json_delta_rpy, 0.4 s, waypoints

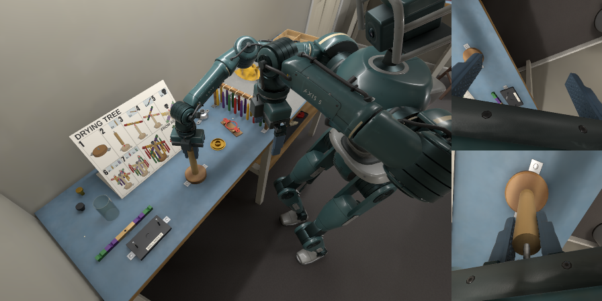R 603 -128 137, 0 0 -100, -93 37 0, 27. L 409 79 397, 0 0 -100, 0 100 0, 110. Base. Camera 614 477 851, -15 -63 -76, -96 27 -3

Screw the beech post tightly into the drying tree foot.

{"right": {"rotation": {"roll": -0.5, "pitch": -0.1, "yaw": -16.6}, "grip": 0.00}, "left": {"position": {"x": 0.1, "y": 0.0, "z": -0.2}}, "base": {"forward": -0.2, "left": 0.1, "turn_left": 0.0}}
